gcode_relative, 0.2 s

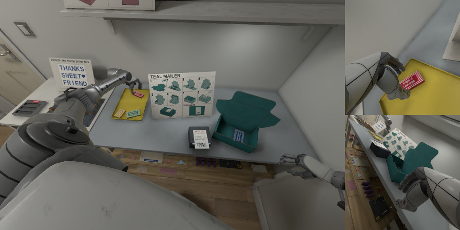R 536 -361 86, 15 24 -96, 50 82 28, 28, tips 15 28 134, 26 72 135, 7 72 135, -11 43 71. L 662 648 54, 1 0 -100, -100 3 -1, 57, tips 13 -15 134, 26 -87 135, 7 -87 135, -11 -44 71. Base. Head 28 52. Camera 121 36 717, 54 29 -79, 47 -88 0

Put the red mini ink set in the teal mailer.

T2 G91 G1 X0.4 Y0.4 Z-18.8 A0.6 B0.1 C-0.8 S56.9
